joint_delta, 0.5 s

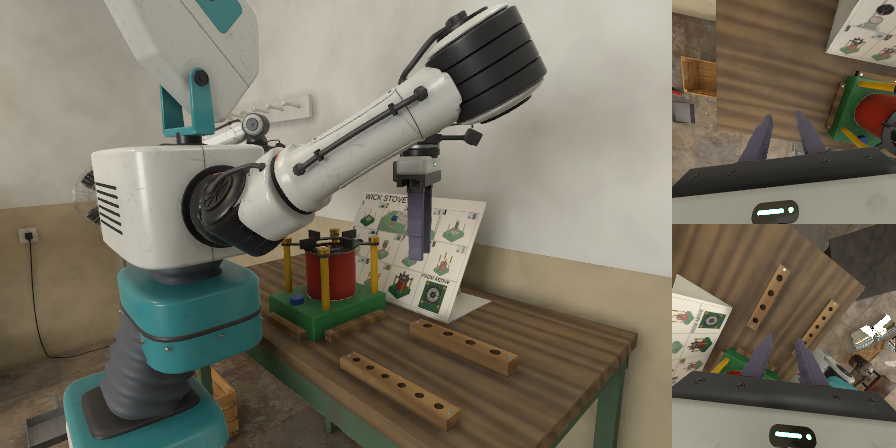R joints 143 56 -123 117 -60 89 118, 370 -260 218, 0 0 -100, -91 -42 0, 42. L joints 110 68 -84 113 107 -109 -112, 377 321 217, 0 0 -100, 32 -95 0, 43. Torso joints 320. Base. Camera -178 -694 398, 62 76 -18, 77 -64 -3

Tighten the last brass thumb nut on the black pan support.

done
